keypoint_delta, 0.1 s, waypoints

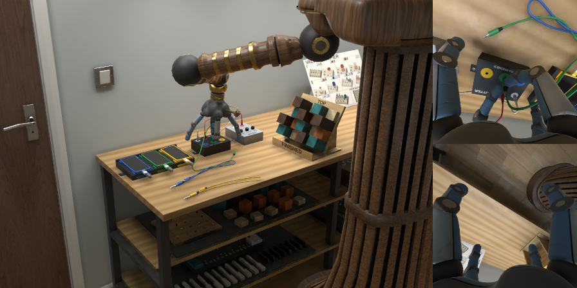R 885 655 2240, 0 100 0, -93 0 -38, 195, tips 0 -110 179, 109 0 179, 0 109 179, -109 0 179. L -18 874 2115, -9 100 -1, 15 1 -99, 6, tips 0 12 162, 115 0 177, 1 -13 162, -115 0 177. Base. Camera 938, 0 39 92, 100 1 0

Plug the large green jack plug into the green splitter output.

R500500499500499501500499501t500500500i500500500m500500500r500500500 L500500500499501495498501505t500503499i500500500m500497499r499500500 B500500500
